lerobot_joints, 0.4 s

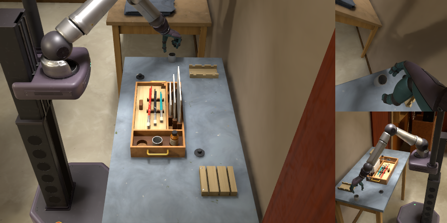R joints -36 59 15 80 -72 14 68, 513 458 99, -1 -2 -100, 78 62 -2, 60, tips 15 9 124, 24 84 126, 7 84 125, -10 40 66, -21 39 59. Torso joints 821. Base. Camera 446 -1165 1108, 3 74 -67, 100 -2 2
{"j1.pos": -35.8, "j2.pos": 59.4, "j3.pos": 14.7, "j4.pos": 79.9, "j5.pos": -72.3, "j6.pos": 14.3, "j7.pos": 67.7, "grip.pos": 63, "thumb_x.pos": 14.9, "thumb_y.pos": 8.9, "thumb_z.pos": 124.4, "index_x.pos": 23.6, "index_y.pos": 84.4, "index_z.pos": 125.6, "middle_x.pos": 6.6, "middle_y.pos": 84.3, "middle_z.pos": 125.5, "ring_x.pos": -10.0, "ring_y.pos": 40.0, "ring_z.pos": 65.9, "little_x.pos": -21.1, "little_y.pos": 39.5, "little_z.pos": 59.3, "t1.pos": 820.9, "forward.pos": 0.0, "left.pos": 0.0, "turn_left.pos": 0.0}

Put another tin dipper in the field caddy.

{"j1.pos": -34.2, "j2.pos": 66.1, "j3.pos": 17.0, "j4.pos": 74.0, "j5.pos": -72.4, "j6.pos": 10.8, "j7.pos": 60.5, "grip.pos": 63, "thumb_x.pos": 15.0, "thumb_y.pos": 9.0, "thumb_z.pos": 124.4, "index_x.pos": 23.6, "index_y.pos": 84.6, "index_z.pos": 125.6, "middle_x.pos": 6.5, "middle_y.pos": 83.9, "middle_z.pos": 125.5, "ring_x.pos": -10.1, "ring_y.pos": 40.0, "ring_z.pos": 65.6, "little_x.pos": -21.5, "little_y.pos": 39.5, "little_z.pos": 58.6, "t1.pos": 820.9, "forward.pos": 0.0, "left.pos": 0.1, "turn_left.pos": 0.0}
